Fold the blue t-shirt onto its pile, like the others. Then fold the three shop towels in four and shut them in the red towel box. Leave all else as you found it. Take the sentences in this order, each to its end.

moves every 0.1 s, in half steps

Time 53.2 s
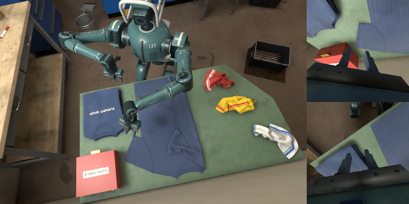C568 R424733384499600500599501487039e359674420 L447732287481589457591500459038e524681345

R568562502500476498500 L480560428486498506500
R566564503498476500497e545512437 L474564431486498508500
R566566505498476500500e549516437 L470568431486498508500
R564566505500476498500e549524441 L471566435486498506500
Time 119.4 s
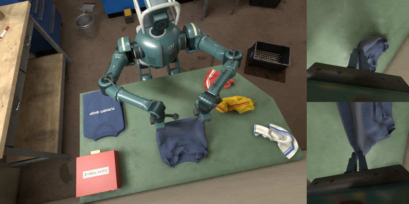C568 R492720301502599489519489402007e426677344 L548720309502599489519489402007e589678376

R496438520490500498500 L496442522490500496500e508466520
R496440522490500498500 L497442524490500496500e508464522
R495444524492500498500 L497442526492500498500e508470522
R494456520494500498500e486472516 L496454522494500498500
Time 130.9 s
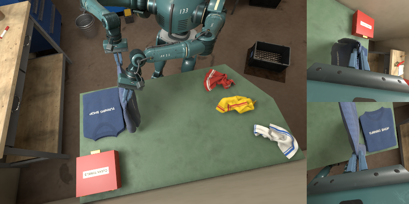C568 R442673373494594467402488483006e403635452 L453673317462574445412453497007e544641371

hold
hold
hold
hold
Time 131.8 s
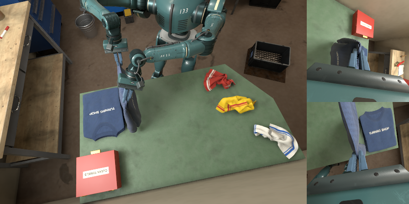C568 R442673373494594467402488483006e403635452 L453673317462574445412453497007e544641371

hold
hold
R506510502 L506512500500500498500e506498498
R514524502502500498500 L514524502500500496500e512500494
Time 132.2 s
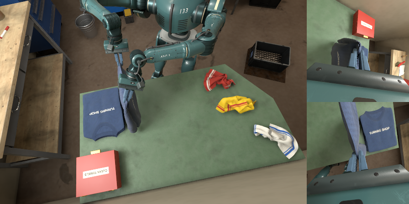C568 R443674373495594467402489483006e403635451 L454675317463575445411454497007e544641371

R526536503504500496500 L526536503502498494500e522506490
R536542507504500494500 L536544505502498494500e532508485
R546538509504500494500 L546542509502498492500e540504485
R552532509506498492500 L552534509504498492500
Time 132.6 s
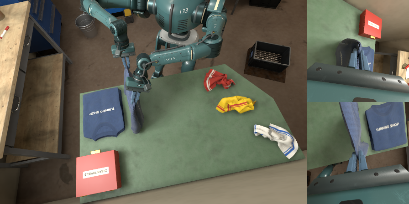C568 R450682374498595470402493483006e404637448 L461683318467577445410458495007e551642368

R558526511506498492500 L558528511504498492500
R560524511506500492500 L560526511504498492500
R560526511506500494500 L558526511504500492500
R556528511506498494500 L556528511506500492500
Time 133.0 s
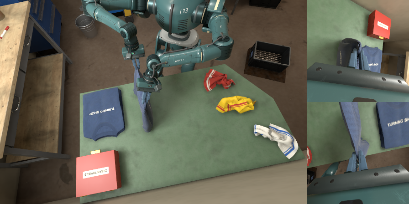C568 R463688376503597474402499482006e407638442 L473689321472580447407463493007e562643365

R552532511e519500474 L552534509508498492500
R550536509504500498500e521498472 L548536509508498492500
R548538509506500498500 L548538509508500492500
R546540509506500498500 L548540509508500492500
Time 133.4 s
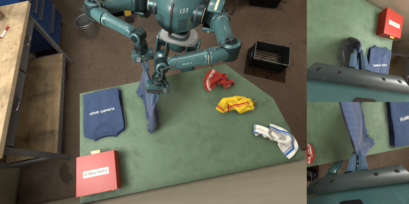C568 R475697379506598479402502482006e411639436 L486698323478585453405470490007e571645364

R546542509506500498500 L544542509508498492500e528510497
R546542509506500498500 L544542509506498494500e530506499
R546544509506500498500 L544544507506498494500
R546544507504500498500 L544544507508500492500
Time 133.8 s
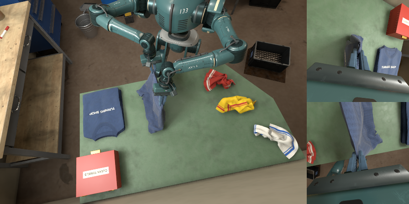C568 R486707381507598483402504482006e417642428 L496707325483588457404475487007e577647363

R544544507504500498500 L544546507508500492500
R544544509506500498500 L544544509508498492500
R546544509506500498500 L544542509508498492500
R546544509506498498500 L544544509508500492500
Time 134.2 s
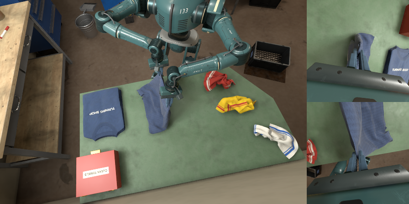C568 R494715382508599487402505482006e424646421 L504716327488591461403481485007e583651363

R546542509 L546542507508500494500
R546540509502500500500 L544542509508500496500
R546542509502500500500 L546542509508498496500
R546542509502500500500 L546540509508498496500
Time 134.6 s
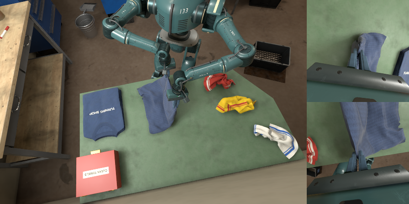C568 R506726384508599490402506481006e432652415 L516727329492594467402486484007e590655363

R546540509502500500500e543516477 L544540507508500496500e530510505
R548540511 L544540507508500496500e532512507
R546540509502500500500 L546540509508500498500e530516507
R546540509 L546542509508500498500e532512509
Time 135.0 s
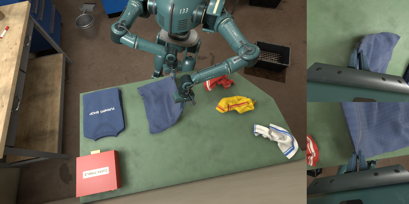C568 R516735386507599491402505481006e442656410 L526736330494596473402489483007e597659365

R546540509502500500500 L546542509506500496500
R546540509 L544540509506500496500
R546540509502500498500 L546540509508500498500
R548540509 L546540509508500498500
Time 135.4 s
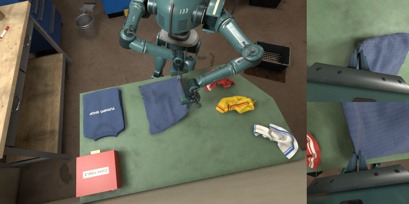C568 R526744388508599493402506481006e452663406 L536745332496598478402492483007e603662367

R546540509502500500500 L544540507508500496500
R546540511 L546542507508498496500
R546540509502500500500 L546540509508498496500
R544538509 L544538509506500498500
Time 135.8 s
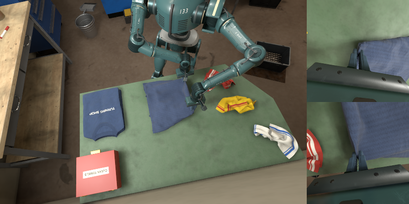C568 R535752390507600494402506481006e463670405 L545753334499599483402496482007e608666369

R534530507 L534530505506500498500
R524520505e520528504 L524522505
R512510504500502500500e512518502 L512510504502500498500
R504504502 L504502500
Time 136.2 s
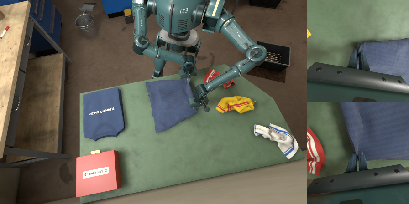C568 R541757391507600494402505482006e468675405 L551758335500599486402498482007e611667370

hold
hold
L500500500
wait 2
R500504500502500500497e498510502 L500504500500500500497
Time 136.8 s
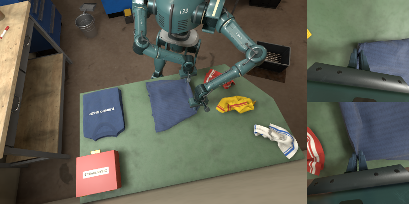C568 R541757391507600494402506482006e468675405 L551758335500599486402498482007e611667371

R500508500502500500503e494522504 L500508500500500500503
R502512500e502516502 L502512500
R504512500500500500511e504510502 L504514502500500500511
R504508502e504510502 L504508502
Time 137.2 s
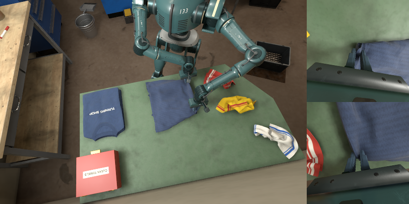C568 R541759391507600495402506482018e468678406 L551760335500599486402498482019e610668370

R504504502500500500514e502512502 L504502500500500500513
R506500500e502508502 L504500500
R506500500500500500512e502506502 L506498500500500500512
R504498502500496500500 L506496502502498500500
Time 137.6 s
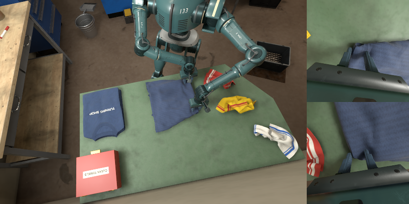C568 R542759391507600495402506482036e469680406 L552760335500599486402498482036e611668371

R502490502500492502503 L504490504504494500503
R498464502504488506500 L504466504510486502500
R496440502506482508500 L506442506516480502500
R494430500506476508500 L506432506516478502500
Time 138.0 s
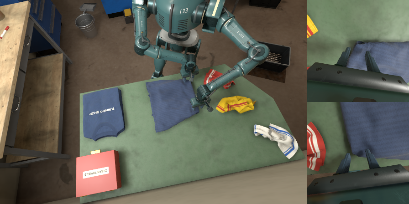C568 R542752392503600498404503473044e470676406 L554753336500600494404499472044e613666372

R494434500504474508500e500478496 L502432504514476502500e508472504
R492442500502472504500e496464496 L500440502508472502500
R490450498500468502503e488462498 L498450500502468500503
R488452496500466500500e482470498 L498454500500464500500e502484502
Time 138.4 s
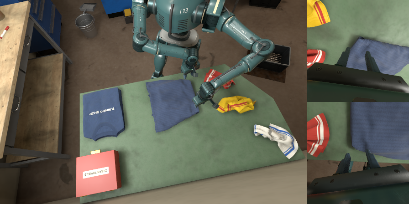C568 R541740391500600500411500455044e468668405 L554741337500600500411500455044e615660373

R484456494500466500500 L498454498500464500500
R480456494500464500500 L498456500500466498500
R478454492500464500500 L494454498500466500500
R476456493500466500500 L494456498500466500500
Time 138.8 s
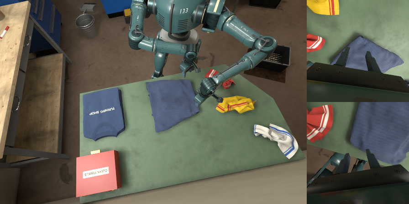C568 R536729390501600500429500430047e463663405 L553729336500600500428500430047e616657374

R472458491500466502500 L494458498500466500500
R470460493500466502500 L492460498500466500500
R466460491500466500500 L492460498500464500500
R462462489500466500500 L490462498500464500500
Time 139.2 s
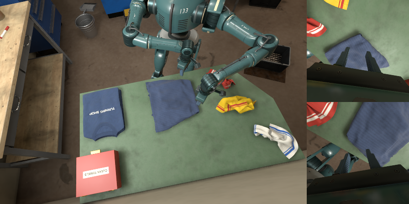C568 R531721389500600500446500416047e457658406 L552721336500600500446500416047e616654374

R460464487500464500500 L488462496500466500500
R458466487500464500500 L488464496500466500500e488480496
R456468487500466500500 L488468496500466500500e486476496
R452470487500466502500 L488470496500466500500e486486494
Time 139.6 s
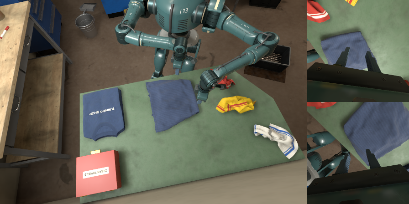C568 R520712386500600500474500403047e448655408 L549712335500600500474499403047e613650373

R448472485500466502500 L486470496502466500500e486488494
R446476483500466500500 L484474494500464500500
R444476483500466500500 L482476494500464500500
R440478483500464502500 L480478494500466500500
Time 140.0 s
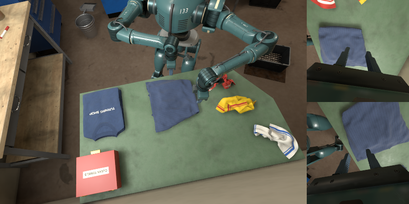C568 R508706382500600500500500400047e439653411 L545706334500600500501500400047e610648372

R440482481500464502500 L480480494500466500500
R438486481500466500500 L480484494500466500500
R436488481500468500500 L480488494500466500500
R448492485500474500500 L482490494500474500500
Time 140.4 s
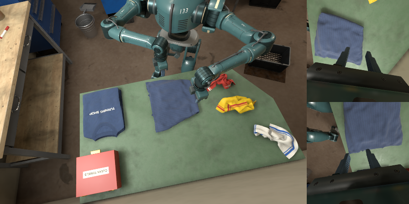C568 R495702378500600500527500404047e430653416 L541703333500600500527500404047e606646370

R464496489500480502500 L486494496500482500500
R482498494 L494498498
hold
R500500500500500500500
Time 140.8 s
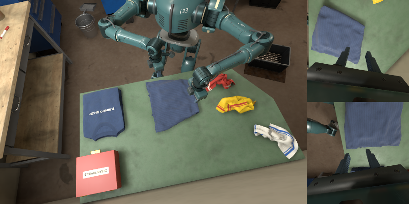C568 R490702377500600500535500406047e427653418 L539702332500600500535500406047e604645370

hold
hold
B500499505
B500498512
B500498521
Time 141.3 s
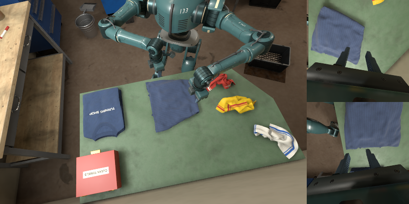C568 R491702376500600500537500407047e427653416 L541702333500600500536500407047e605645371

B500497529
B500496537
B500495545
B500494552
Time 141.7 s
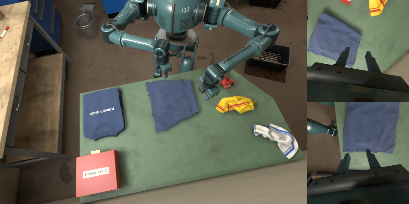C568 R499702374500600500545500411047e433653406 L552702335500600500545500411047e614645381

B501493558
B501493563
B500493568
B500492573
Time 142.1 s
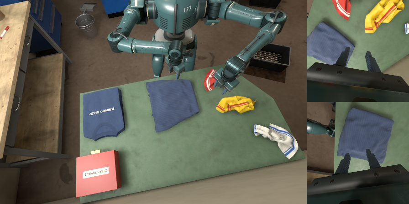C568 R517702371500600500563500422047e444653390 L577702345500600500562500422047e627645401

B500491577
B501491579
B501491580
B501491580
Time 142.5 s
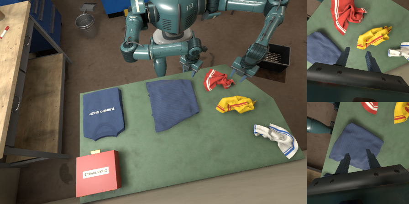C568 R537702373500600500580500440047e463653374 L603702362499600500579500439047e638645428

B500491581
B500492579
B500492577
B501492574
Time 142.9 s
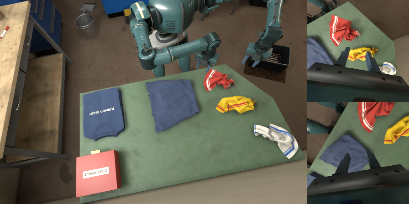C568 R555702379500600500591500458047e485653363 L621702382499600500591500458047e641645458

B501492570
B500493565
B500493560
B500494554
